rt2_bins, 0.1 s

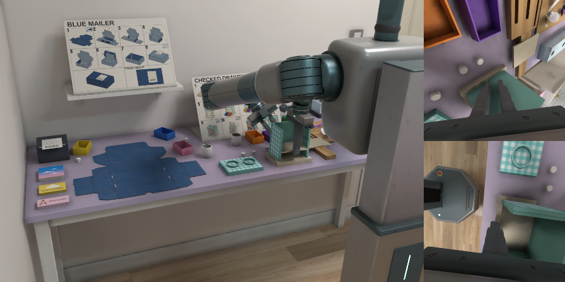R 461 -10 64, 1 1 -100, 100 0 1, 0. L 580 -7 63, -51 -46 -73, -1 -84 54, 20. Base. Camera -877 820 762, 87 -30 -39, -33 -95 1

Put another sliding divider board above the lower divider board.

0 123 128 130 128 128 128 255 128 128 128 128 128 128 214 128 128 128
